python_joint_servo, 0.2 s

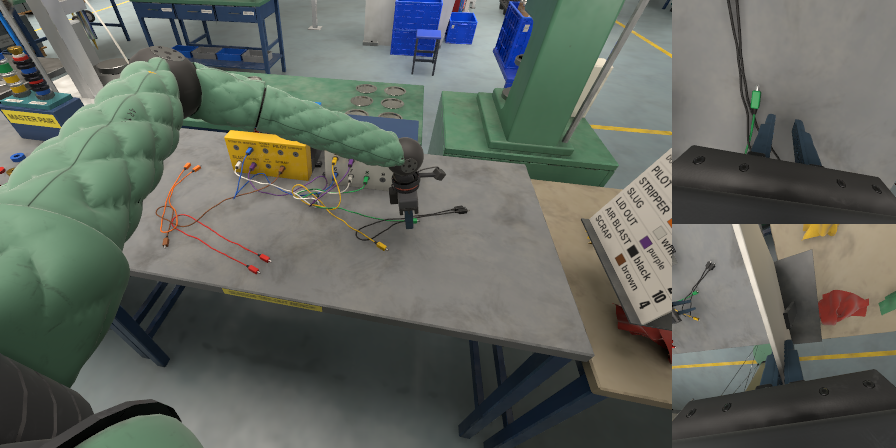R joints 107 66 -98 95 -72 92 22, 776 -478 380, -3 20 -98, 13 -97 -20, 4. L joints 92 31 -114 96 92 -55 -12, 804 44 53, 4 -20 -98, -97 -25 1, 25. Torso joints 770. Base. Head 19 45. Camera 145 22 672, 66 24 -71, 33 -94 -1
right.servo_j([1.863, 1.152, -1.704, 1.655, -1.258, 1.610, 0.385])
right.gripper.move(0.004)
left.servo_j([1.607, 0.534, -1.991, 1.668, 1.610, -0.963, -0.209])
left.gripper.move(0.025)
torso.move(0.770)
base.move(0.000, 0.000, 0.000)
head.move(0.340, 0.777)

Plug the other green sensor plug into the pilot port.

right.servo_j([1.863, 1.155, -1.702, 1.655, -1.252, 1.612, 0.383])
right.gripper.move(0.000)
left.servo_j([1.588, 0.525, -1.988, 1.656, 1.599, -0.951, -0.253])
